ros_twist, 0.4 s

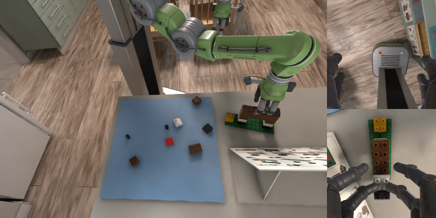R 634 -291 989, 0 0 -100, -14 99 0, 40, tips 19 -28 146, 18 28 147, -18 14 143, -18 -13 143. L 370 118 987, 0 0 -100, 0 -100 0, 126, tips 18 74 147, 18 -74 147, -18 -74 147, -18 74 147. Base. Camera 526 -744 1565, -33 46 -83, 90 42 -13

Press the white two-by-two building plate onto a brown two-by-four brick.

right_twist: {linear: {x: 0.002, y: 0.000, z: -0.012}, angular: {x: 0.00, y: 0.00, z: 0.02}}
right_gripper: {position: 0.041}
right_thumb: {thumb_x: 0.000, thumb_y: 0.000, thumb_z: 0.000}
right_index: {index_x: 0.000, index_y: 0.000, index_z: 0.000}
right_middle: {middle_x: 0.000, middle_y: 0.000, middle_z: 0.000}
right_ring: {ring_x: 0.000, ring_y: 0.000, ring_z: 0.000}
left_twist: {linear: {x: 0.000, y: 0.000, z: 0.000}, angular: {x: 0.00, y: 0.00, z: 0.00}}
left_gripper: {position: 0.126}
left_thumb: {thumb_x: 0.000, thumb_y: 0.000, thumb_z: 0.000}
left_index: {index_x: 0.000, index_y: 0.000, index_z: 0.000}
left_middle: {middle_x: 0.000, middle_y: 0.000, middle_z: 0.000}
left_ring: {ring_x: 0.000, ring_y: 0.000, ring_z: 0.000}
cmd_vel: {linear: {x: 0.000, y: 0.000}, angular: {z: 0.000}}
